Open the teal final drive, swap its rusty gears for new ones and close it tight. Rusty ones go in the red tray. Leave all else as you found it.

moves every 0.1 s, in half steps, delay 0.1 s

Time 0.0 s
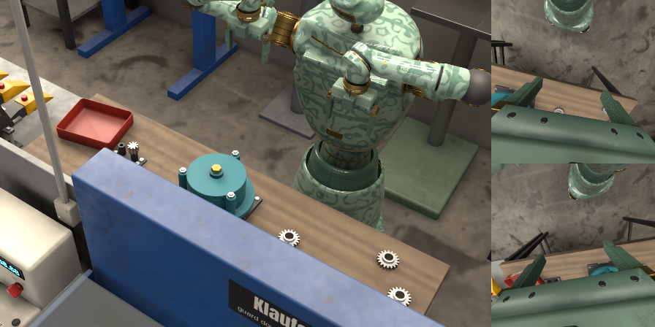C545 R503782647499600500585501448110e461759696 L572793586499600500586501448110e643744568

hold
R501494501 L501494501
R503484503e506480508 L503484503e504478510
R501472504499500501500e510464516 L501470504e507460518
R503460506e511454517 L503458506499500501500e507450521
R501450504e513448516 L501450504e507448521
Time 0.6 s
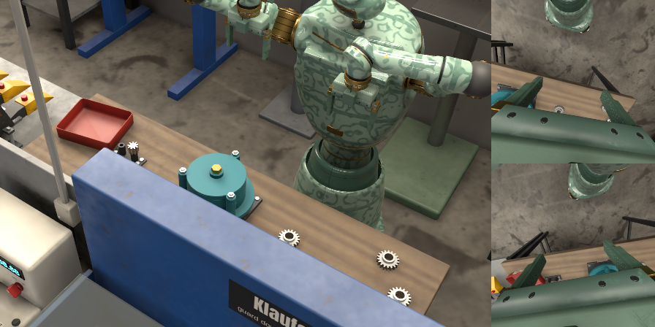C545 R503777648499600500585501448110e462755697 L572789586499600500586501448110e644739570

R500448500e513446513 L500448500e504448521
R500456500e511452511 L500456500e503454517
R500462500e507458510 L501464501e504458513
R501458501e508456508 L501460501e504456513
R501458501e510454510 L500456500e501456513
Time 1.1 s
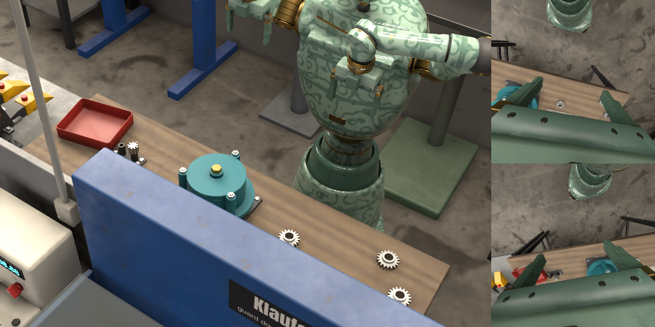C545 R503764648499600500585501448110e466742701 L572776587499600500586501448110e645726575

R500462500e507456510 L500460500e501458510
R500460500e508454508 L500460500e503456511
R500456500e508452508 L500458500e501454513
R500456500e508452508 L501456501e501456513
R500460500e507456507 L501460499e501458510
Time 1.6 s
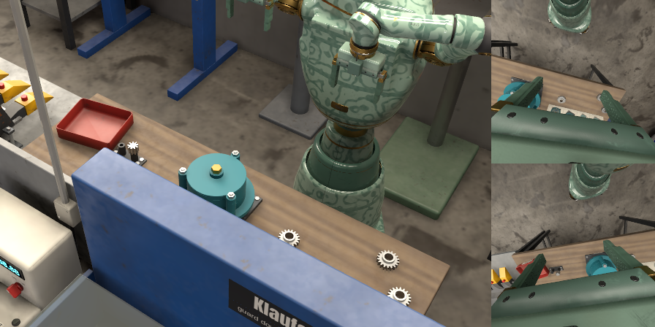C545 R503753648499600500585501448110e468729703 L572765587499600500586501448110e646713579

R501460499e507456507 L501462499e500458508
R500462497e507456507 L500462500e500458508
R499470499e504460507 L500468500500500500500e499462507
R500482500500500500500e503474506 L499482499e497474503
R500494500
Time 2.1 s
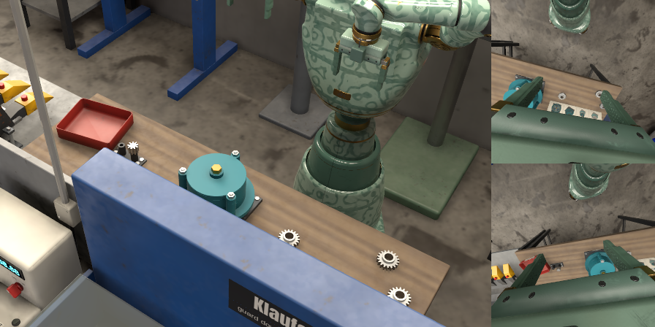C545 R503743647499600500586501448110e470717705 L572755586499600500586501448110e646702581

hold
hold
R501496501500500500500 L501496501500500500500
hold
hold
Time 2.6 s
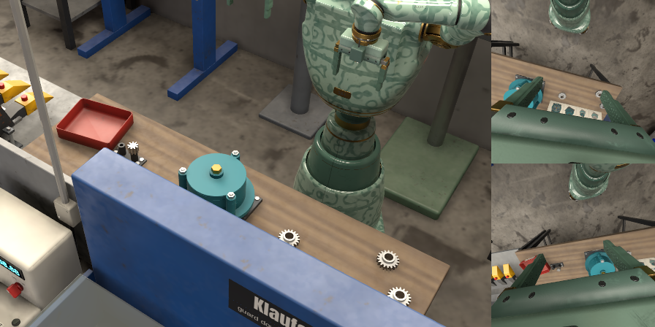C545 R503743647499600500585501448110e470715705 L572755586499600500586501448110e646701581

B502499500
B505498500
B507497499
B510496499
B513494499
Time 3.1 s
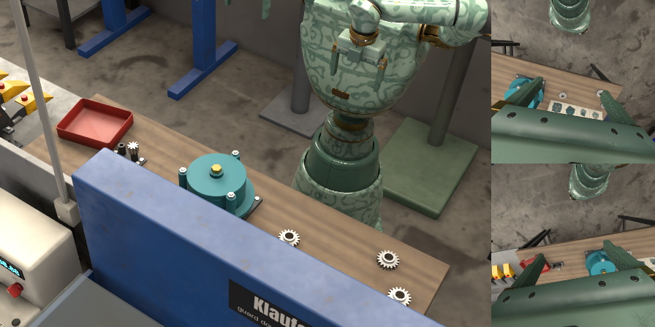C545 R501743646499600500585501448110e468715704 L570755585499600500585501448110e644701580

B516493499
B518493499
B520492499
B522490499
B524490498
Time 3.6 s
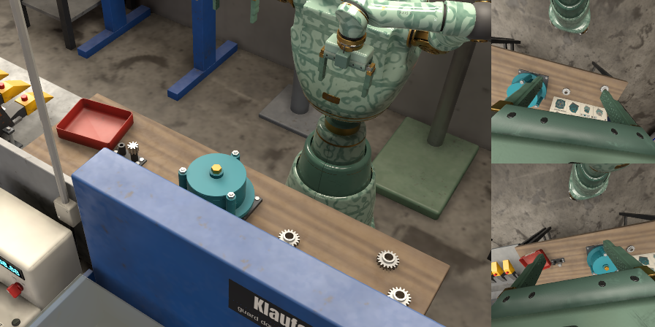C545 R493743640499600500585501448110e461715699 L561755579499600500585501448110e636701574

B525489498
B526489498
B528488499
B529488498
B529488498
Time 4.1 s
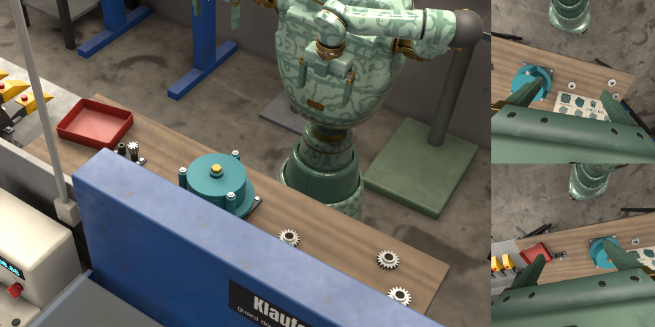C545 R479743632499600500585501447110e448715691 L548755570499600500585501447110e622701565

B529488498
B529488498
B528488498
B527488498
B527488498
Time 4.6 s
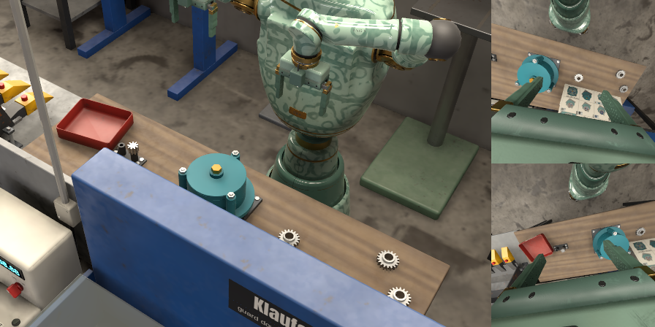C545 R465743623499600500584501446110e434715682 L533755560499600500585501447110e607701555

B526489499
B524490499
B522491498
B520492498
B518492499
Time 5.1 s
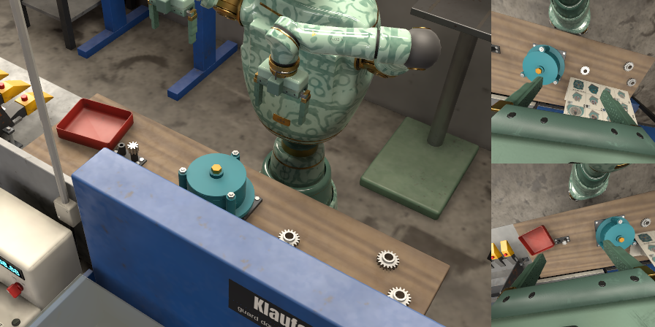C545 R453743615499600500584501446110e422715674 L520755552499600500584501446110e594701546

B516493499
B513495499
B510496499
B508497500
B505498500
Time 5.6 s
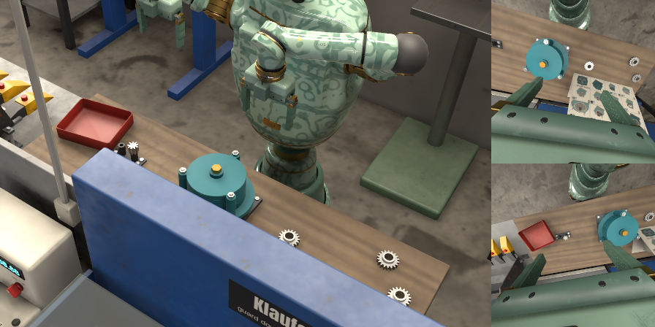C545 R446743611499600500584501446110e415715670 L513755547499600500584501446110e587701541

hold
hold
hold
hold
hold
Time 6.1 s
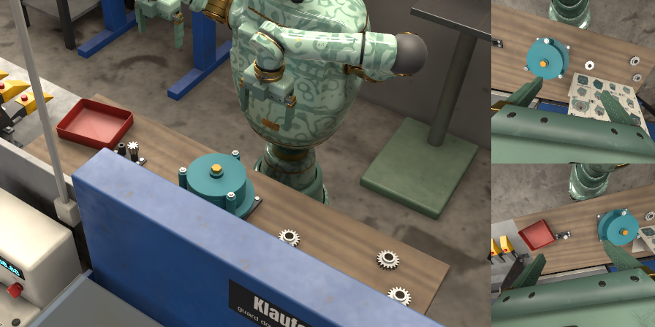C545 R445743610499600500584501446110e414715669 L513755547499600500584501446110e586701540

E501501
E512515
E532539
E549559
E551562
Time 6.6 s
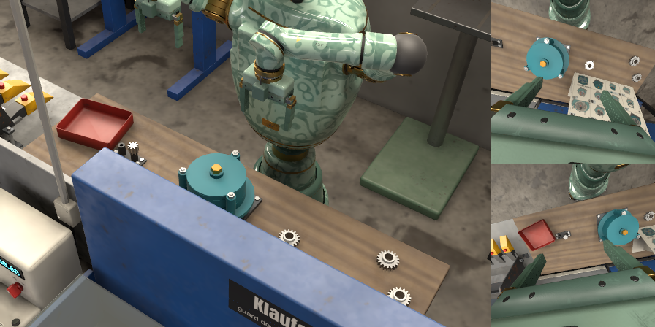C545 R445743610499600500584501446110e414715669 L512755547499600500584501446110e586701540

E536544
hold
hold
hold
hold
